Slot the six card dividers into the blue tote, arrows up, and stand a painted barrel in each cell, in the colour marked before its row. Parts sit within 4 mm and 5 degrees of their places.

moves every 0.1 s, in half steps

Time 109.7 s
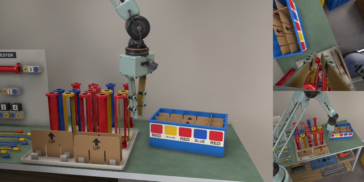C512 R497576504499599512437509423023e434397471

R410500476490462500500
R410502476490462500500
R408500475490462500500
R410500476490462500500
R417500477490464500500
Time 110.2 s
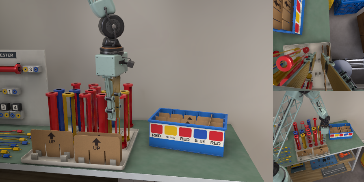C512 R474576498500600504467504406023e423388472

R425502480492468501500
R439508484494474501500
R454512487494482501500
R475516493496490502500
R488518499
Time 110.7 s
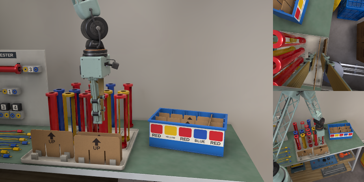C512 R461578495501600500484501401023e418385475

R498514499
R500508500499500502500
hold
hold
hold
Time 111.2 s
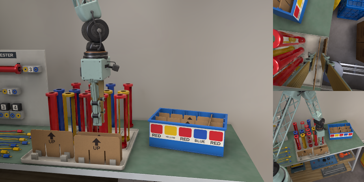C512 R461580494500600500484500401023e419386476

R500510500
R500526500
R500544500
R500552500
R500554500
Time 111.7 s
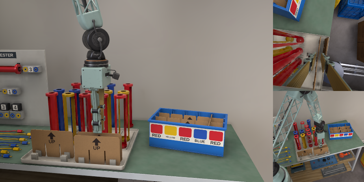C512 R461589494500600500484500401023e425392478

R500548500
R500536500
R500522500
R500512500
hold
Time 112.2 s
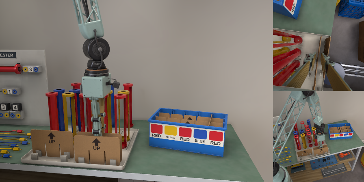C512 R461596494500600500484500401023e430398481

hold
R500498500500500500477
hold
hold
hold
hold
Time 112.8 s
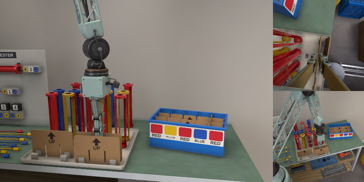C512 R461596494500600500484500401002e430398481

hold
R500498500
R500486500
R500470500
R500440500
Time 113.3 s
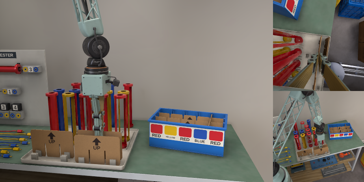C512 R461593495500600500484500401001e428396480

R500416500
R506398502500496500500
R514396505499494502500
R531402512499488502500
R548412519499482502500
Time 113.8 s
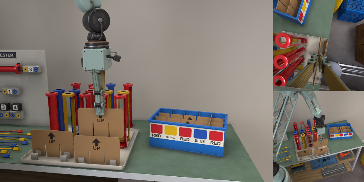C512 R464568496501600500489500401001e412380472

R570434526500474503500
R587456531500468503500
R600480537500464500500
R604494539500464497500
R605502540501462496500
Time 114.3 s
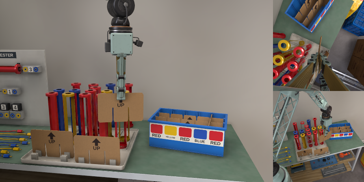C512 R486557504498600499517499401001e417384473

R606504539502462497500
R605504538502462497500
R606504539502462497500
R606502539502462494500
R606502539502462494500
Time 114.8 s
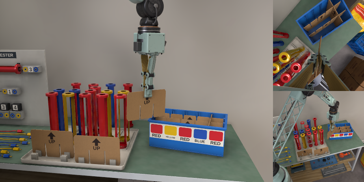C512 R510557513497600499546500411001e431398478

R605504538502462494500
R605504538502462497500
R605504538502462497500
R606504539504462495500
R605506540502462494500
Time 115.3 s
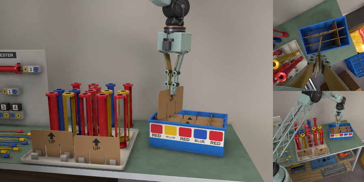C512 R540557524498600499576501435001e446417484

R604504539502462494500
R598506537501464496500
R588506533501466496500
R570512526502474494500
R553516520504482495500
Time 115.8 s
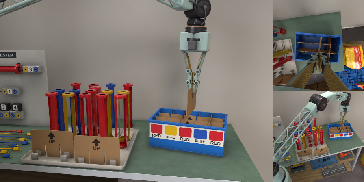C512 R563558533498600499592501461001e459443489

R530520510502490497500
R515520504
R503514502500498497500
R502506501
hold
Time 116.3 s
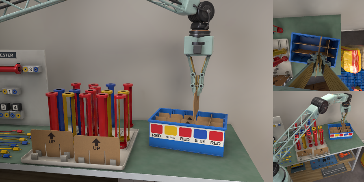C512 R567561534500600500594500465001e461449490

hold
hold
hold
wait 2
R502506501
R502512501
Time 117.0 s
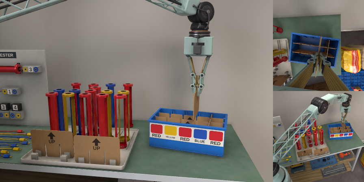C512 R567562534500600499594500465001e461450490

R502520501
R500524500
R500536500501500498500
R501548498
R501564498
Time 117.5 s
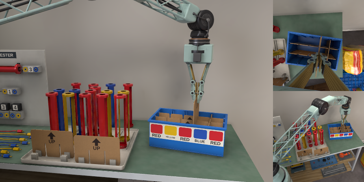C512 R568571534500600500594500465001e463453490

R500576500
R500584500
R500580500
R500568500
R500552500
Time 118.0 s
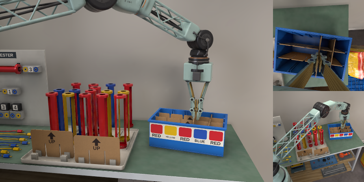C512 R568590534500600500594500465001e466463492

R500536500
R502524501500500500517
R500512500
hold
hold
